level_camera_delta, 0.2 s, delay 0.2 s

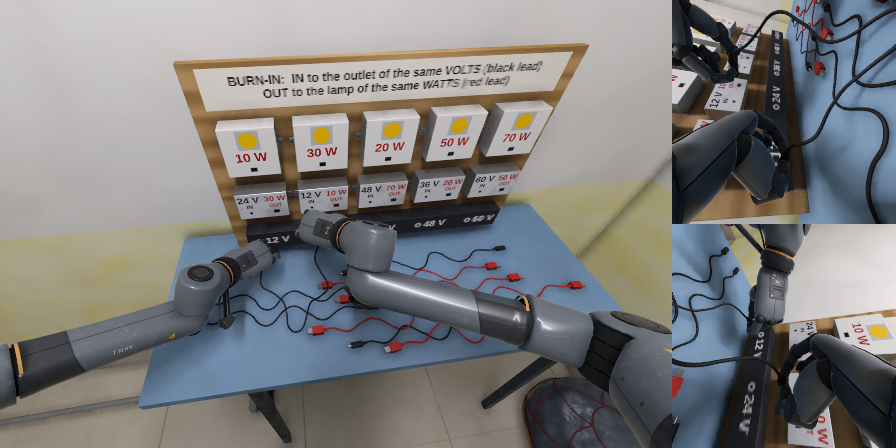R -36 501 457, 5 73 68, -95 -18 26, 1, tips 16 33 107, 25 56 110, 6 45 63, -14 43 57. L -193 600 459, -21 73 65, -85 19 -48, 1, tips 17 -33 107, 25 -57 109, 6 -45 64, -14 -42 57. Base. Camera 672, 0 72 70, 100 0 0

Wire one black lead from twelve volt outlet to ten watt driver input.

R485493535499477501499t502507497i499493495m500500500r500500500 L498499508499522500499t502493497i499508495m500500500r500500501 B500500500
